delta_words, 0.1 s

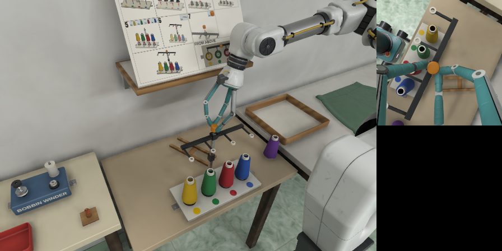R 94 515 645, -27 94 -22, -45 8 89, 11, tips 0 -29 199, 3 1 198, -3 1 198. Camera 787, 1 63 78, 100 -2 0

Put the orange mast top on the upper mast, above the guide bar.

R down 5 tipright 1 close 1t500515497i494489496m507490496
